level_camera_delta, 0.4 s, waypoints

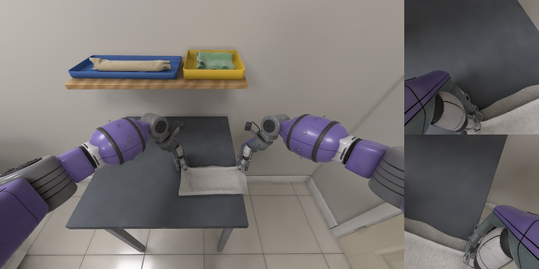R 154 533 355, -35 75 -56, 0 60 80, 0, tips 17 44 123, 22 54 125, 4 49 125, -12 47 122. L -70 533 357, 36 75 -56, 1 -60 -80, 0, tips 16 -43 126, 23 -51 126, 4 -49 126, -13 -47 122. Base. Head 0 45. Camera 560, 0 70 71, 100 0 0

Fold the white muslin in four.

R501495501498499499500t499494500i499505500m500510500r500513501 L500495501498501502500t500502497i498495500m499493498r500487501 B500500500
